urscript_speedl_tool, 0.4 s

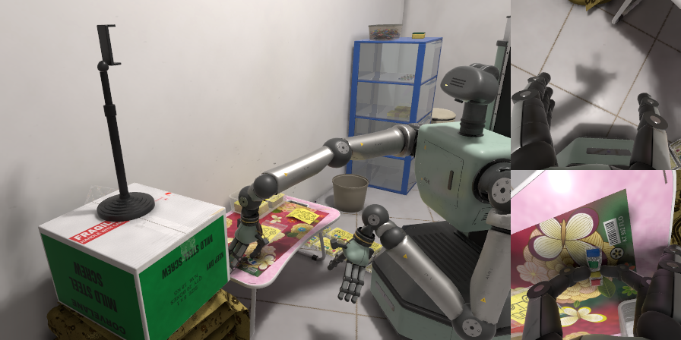R -45 755 1088, -6 100 2, -77 -3 -64, 12, tips 0 -16 129, 23 99 132, 0 13 130, -23 101 131. L 238 766 982, -42 91 -6, -15 0 99, 126, tips 0 76 145, 23 -74 147, 0 -74 147, -23 -74 147. Camera 1021, -1 37 93, 100 3 0

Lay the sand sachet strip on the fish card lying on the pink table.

speedl(in_tool([0.000, 0.000, 0.000, 0.00, 0.00, 0.00]), a=5) # right
rq_move(240) # right
set_thumb([0.000, 0.003, 0.001]) # right
set_index([0.000, -0.010, 0.010]) # right
set_middle([0.000, -0.003, 0.000]) # right
set_ring([0.000, -0.010, 0.012]) # right
speedl(in_tool([0.000, 0.000, 0.000, 0.00, 0.00, 0.00]), a=5) # left
rq_move(0) # left
set_thumb([0.000, 0.000, 0.000]) # left
set_index([0.000, 0.000, 0.000]) # left
set_middle([0.000, 0.000, 0.000]) # left
set_ring([0.000, 0.000, 0.000]) # left
